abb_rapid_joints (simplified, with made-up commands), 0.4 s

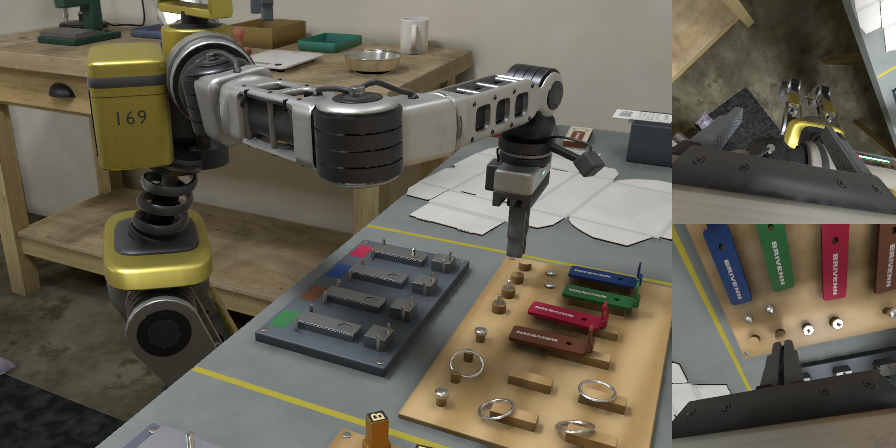R joints 99 74 -97 104 -88 91 -107, 411 -376 54, 1 0 -100, -68 -74 0, 4. L joints 14 130 43 127 -22 100 -124, 180 214 303, 0 0 -100, 0 -100 0, 110. Torso joints 422. Base. Camera -52 -1162 457, 24 89 -39, 96 -26 0
T_ROB_R: MoveAbsJ [99.0,73.9,-97.1,104.1,-87.5,90.7,-107.3], v10, fine, tool0;
T_ROB_R: g_MoveTo 3.7;
T_ROB_L: MoveAbsJ [13.9,129.9,43.4,127.1,-22.4,99.9,-124.3], v10, fine, tool0;
T_ROB_L: g_MoveTo 110.0;
Set_torso [421.9];
Set_base [0.0,0.0,0.0];

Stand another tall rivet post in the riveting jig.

T_ROB_R: MoveAbsJ [99.6,86.5,-94.5,123.3,-87.0,93.9,-100.6], v300, fine, tool0;
T_ROB_R: g_MoveTo 0.0;
